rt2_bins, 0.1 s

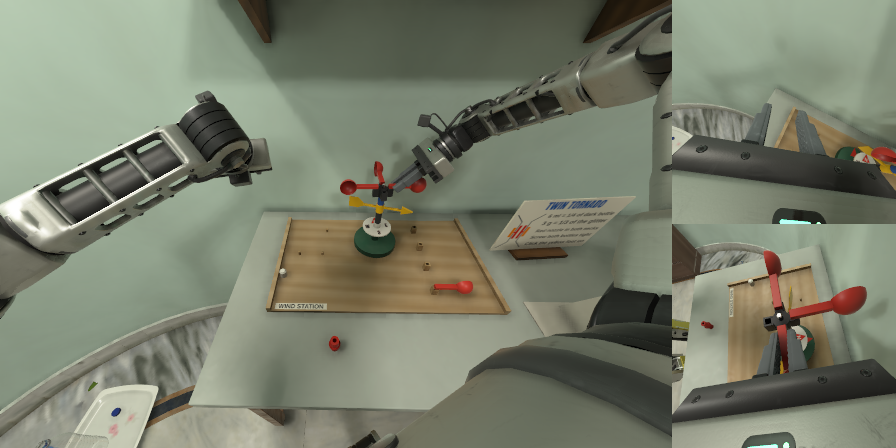R 487 -392 227, 28 64 -72, 91 -41 -1, 11. L 590 -51 301, 75 -13 -65, -17 -98 0, 35. Base. Head -26 43. Camera 115 -36 546, 66 -32 -68, -43 -90 0

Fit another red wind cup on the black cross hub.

0 128 128 127 128 129 130 255 128 128 128 128 128 128 174 128 128 128 128 128
